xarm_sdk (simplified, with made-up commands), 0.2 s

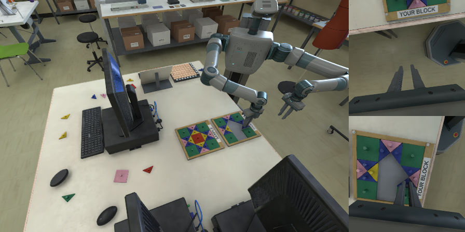R 547 130 37, 0 0 -100, -64 76 0, 11. L 420 359 90, 0 1 -100, -77 -64 0, 26. Base. Camera 1389 -112 959, -61 -22 -76, -35 94 0
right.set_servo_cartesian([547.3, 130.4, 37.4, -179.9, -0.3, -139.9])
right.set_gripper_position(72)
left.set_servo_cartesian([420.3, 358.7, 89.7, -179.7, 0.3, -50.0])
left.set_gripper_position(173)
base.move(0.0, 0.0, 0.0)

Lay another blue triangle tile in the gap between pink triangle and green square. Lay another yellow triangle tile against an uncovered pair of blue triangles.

right.set_servo_cartesian([546.8, 131.2, 35.3, -180.4, 0.1, -140.4])
right.set_gripper_position(46)
left.set_servo_cartesian([420.4, 358.8, 89.6, -179.7, 0.3, -50.0])
